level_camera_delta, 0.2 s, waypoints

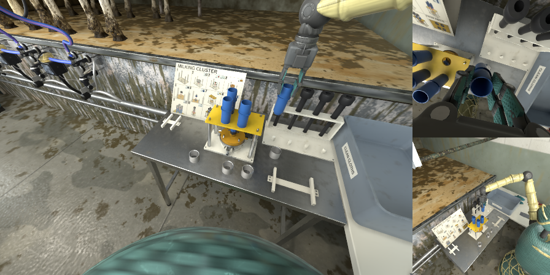R 304 295 548, 1 100 -1, 94 -1 -35, 37. Camera 623, 0 71 70, 100 0 0

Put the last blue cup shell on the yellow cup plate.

R450492509500500500490
